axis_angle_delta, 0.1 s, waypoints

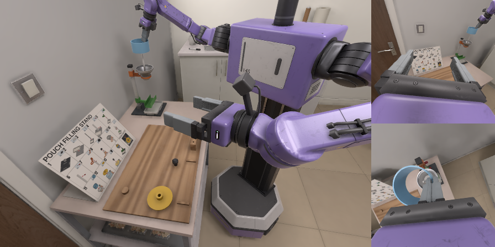R 256 -692 473, 21 -42 -88, -88 -47 1, 5. L 545 80 488, 27 -96 -7, -96 -26 -14, 94. Base. Camera 733 351 710, -45 -65 -62, -79 61 -6

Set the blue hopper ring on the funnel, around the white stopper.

right position: -0.6 -0.8 -0.8; rotation: 0.07 0.34 -0.94 0.5; gripper: 0.0
left position: 0.1 0.1 0.0
